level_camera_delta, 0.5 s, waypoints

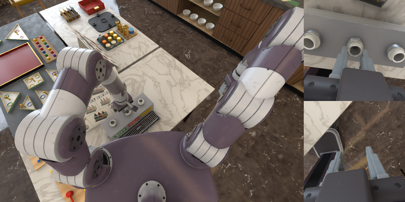R 393 626 387, 0 100 -1, 99 0 16, 48. L -151 740 331, 0 100 0, 76 0 65, 28. Base. Camera 1695, 0 89 46, 100 0 0

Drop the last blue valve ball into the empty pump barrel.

R500500500500500500500 L335508416500500500500 B500500500
